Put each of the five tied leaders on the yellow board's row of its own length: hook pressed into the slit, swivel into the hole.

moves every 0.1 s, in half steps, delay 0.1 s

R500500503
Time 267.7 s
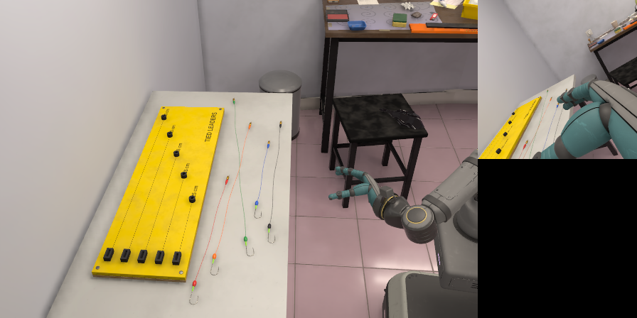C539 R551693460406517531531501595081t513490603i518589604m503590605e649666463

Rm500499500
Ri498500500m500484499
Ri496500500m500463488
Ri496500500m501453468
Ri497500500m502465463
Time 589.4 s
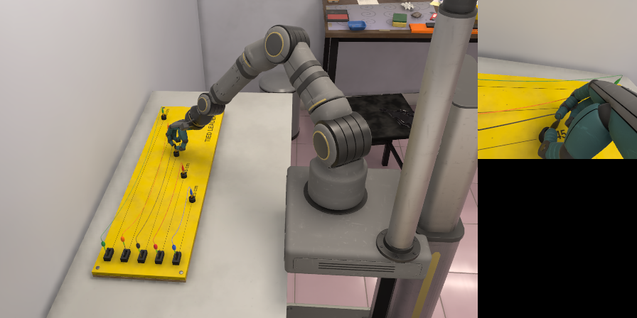C539 R442724541477595479432500574008t515525591i515554592m505537562e523627508

hold
hold
hold
hold
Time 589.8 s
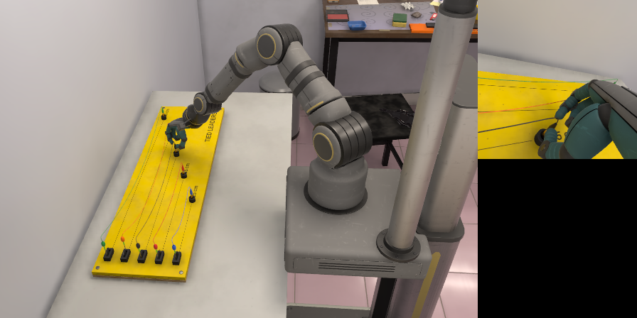C539 R442724541480596482433500574008t515525591i515554592m505537562e518624503

hold
R500500500
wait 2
R499500499500498497500t500504500i500495500
Rt500505500
Ri501495500
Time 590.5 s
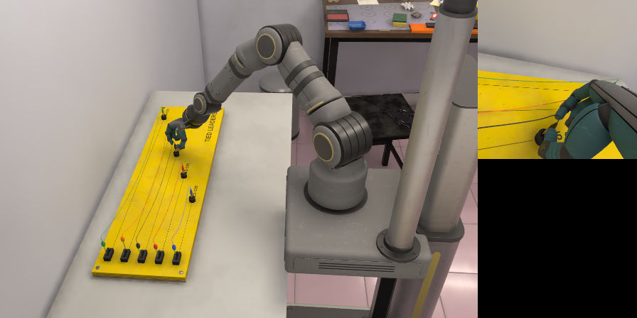C539 R442724541481597482432500574007t515525591i515553592m505537562e518624503

R500500500500500500500i501495500
Rt500502500i501495500
Rt500502500i500495500
Rt500503499i500495499
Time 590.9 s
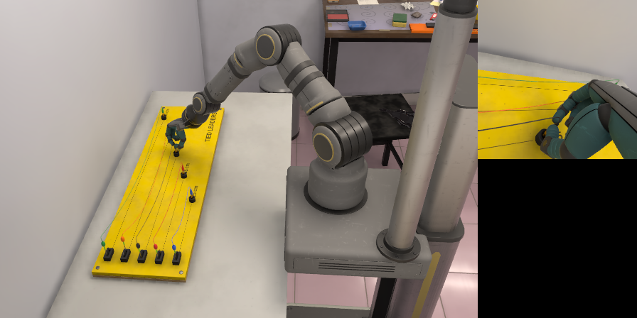C539 R442724541482597482432500573000t515530591i516547592m505537562e518624503

Rt500501499i500498499
Rt501508495i502492494m500500498
Rt502514491i503487490m500500497
R500502500t502517489i503485488
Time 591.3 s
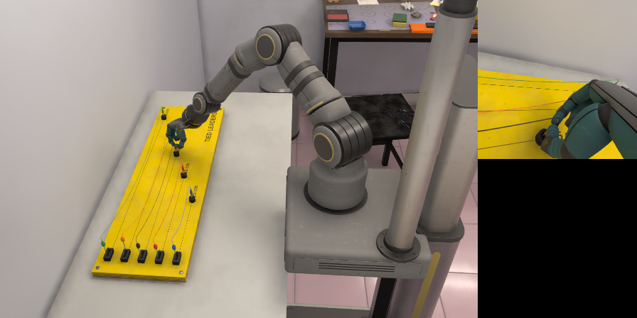C539 R442724541481597482432500573000t515530591i516545592m505537562e518624503

R500508500t502516490m500500497
R500514500t502517489i503484488
R500518500m500500497
R500522500t503517490
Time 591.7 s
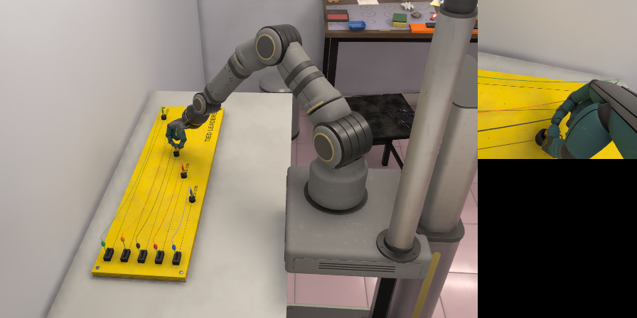C539 R442724541481597483432500573000t514530590i516545592m505537558e518624503

R501524499
R501524499m500500498
hold
hold
Rm500501498
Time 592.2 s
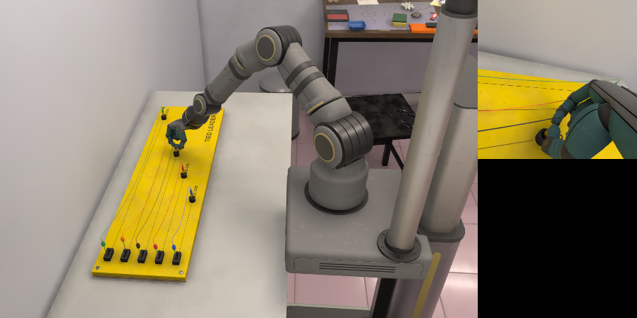C539 R442725541481597483432499573000t514530589i516545591m505537555e518625503

R501518499t501510496i501491495m500500499
R500508500t500501500i500499500m500500501
R499500499t500499500i500501500
Rt499498500i499502500
R500490500t500497500i500503500
